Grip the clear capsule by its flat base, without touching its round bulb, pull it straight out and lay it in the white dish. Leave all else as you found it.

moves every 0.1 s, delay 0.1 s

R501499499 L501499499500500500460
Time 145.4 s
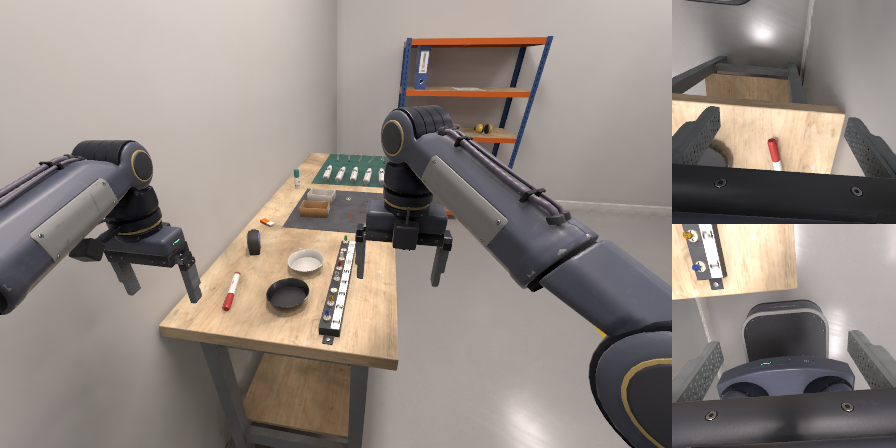C529 R524580343500600500599500484110e557548277 L423591345500600500401500516110e424545267

L506500504501504499460
L514502512502509497460
R500500499 L523504522504516495460
L529506528505520493460
L534507533506523492460
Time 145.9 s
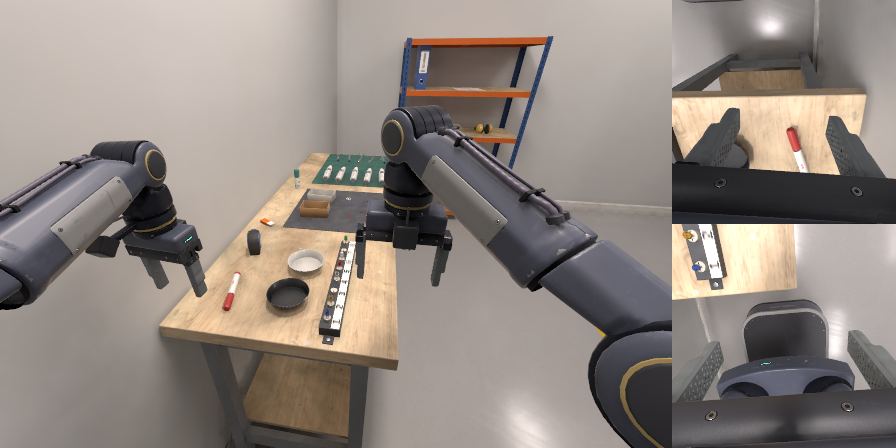C529 R524580343500600500599500484110e557548278 L430592351505600503405504532070e425545271

L538508537507526492463
L540508539507527491500
L540508539507527491500
L540509539507527491500
L540509539507527491500
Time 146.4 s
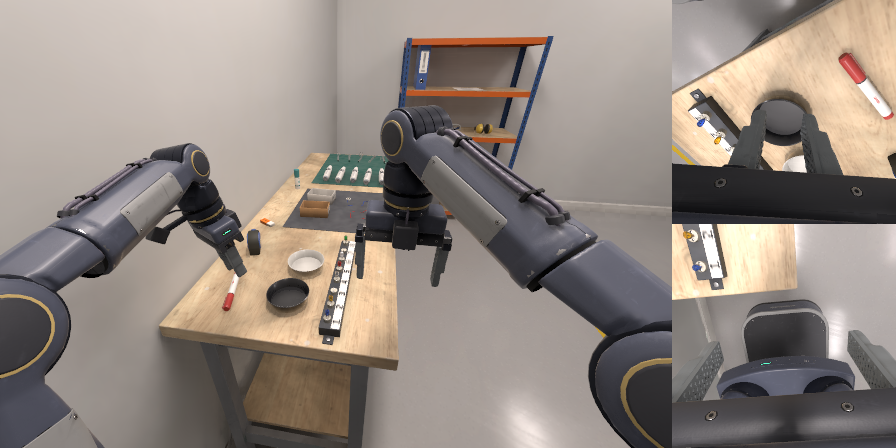C529 R524580343500600500599500484110e557548277 L449597371523597507431511572030e427549287

L540509538507527491500
L542511539507528490500
L542513536507527491500
L543517535507527491500
L542521530507526491500
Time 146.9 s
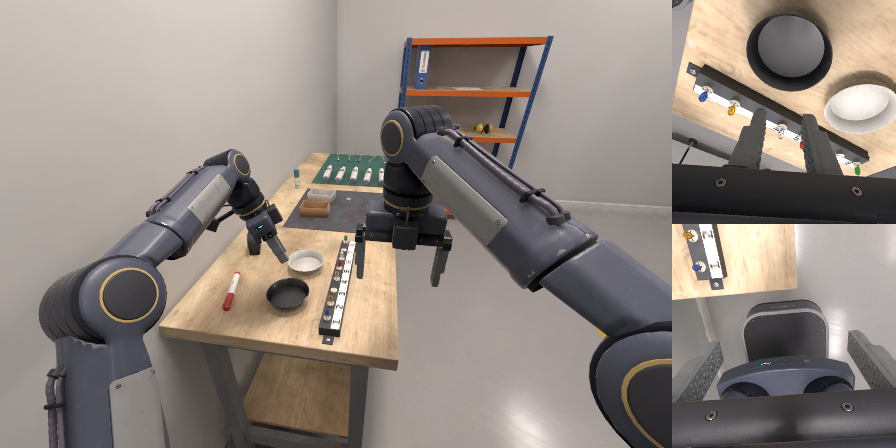C529 R524580343500600500599500484110e557548277 L470603390541591502475509596030e433561310

L539525524506524491500
L534525517506521492500
L527523510505517494500
L519520504504512496500
L512515500502506498500
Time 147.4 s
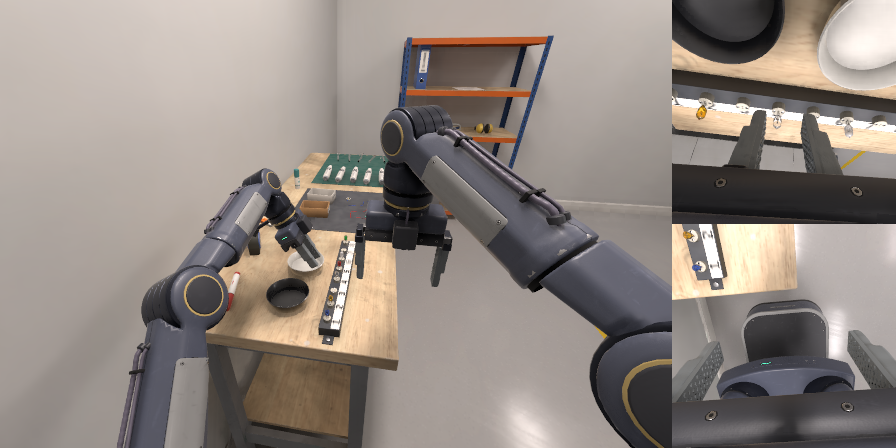C529 R524580343500600500599500484110e557548277 L487615400551585492513501599030e443579328

L507509499
hold
L501501499500500500500
hold
hold
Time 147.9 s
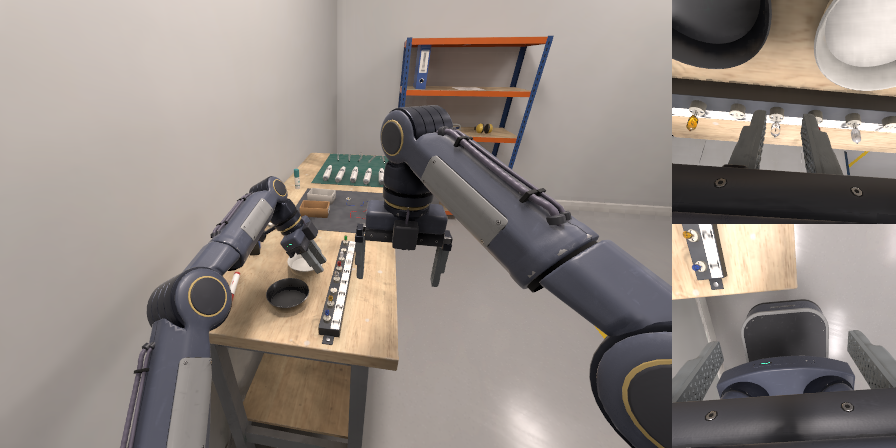C529 R524580343500600500599500484110e557548277 L489619400552585491516500599030e444581329

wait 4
L500498498
hold
hold
hold
L507505495500500500490
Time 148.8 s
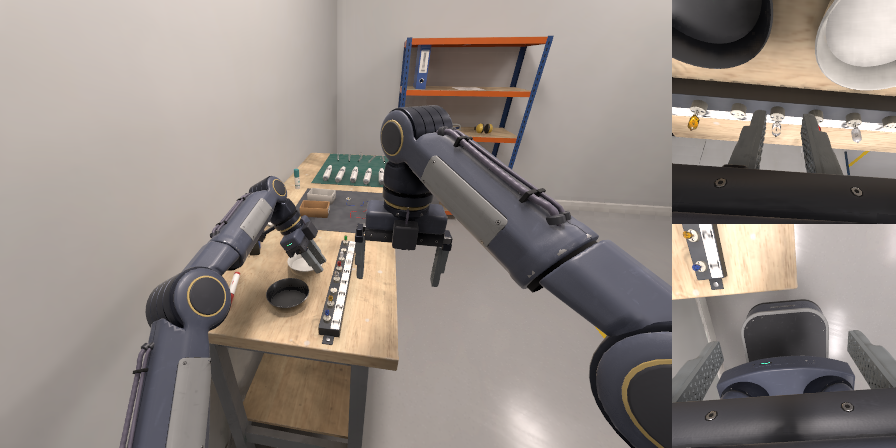C529 R524580343500600500599500484110e557548277 L489618400552585491516500599030e443580329

L514511492
L516514492
L513513494
L509510496
L506506497
